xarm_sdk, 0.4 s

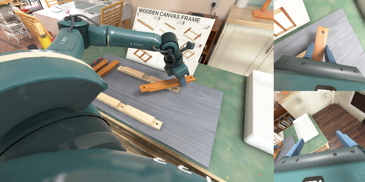R 376 -346 1286, 76 3 -65, -1 -100 -6, 110. L 526 287 938, 43 -19 -89, -39 -92 1, 33. Base. Head 51 46. Camera 81 62 1335, 44 54 -72, 77 -64 0
right.set_servo_cartesian([375.9, -346.0, 1286.4, -174.9, -49.6, -4.4])
right.set_gripper_position(850)
left.set_servo_cartesian([525.8, 287.4, 937.6, 179.6, -27.7, -22.7])
left.set_gripper_position(257)
base.move(0.0, 0.0, 0.0)
head.move(50.5, 45.8)

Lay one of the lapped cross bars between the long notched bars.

right.set_servo_cartesian([375.6, -345.8, 1286.6, -174.9, -49.6, -4.4])
left.set_servo_cartesian([504.4, 281.9, 935.6, 179.7, -27.2, -5.8])
left.set_gripper_position(0)
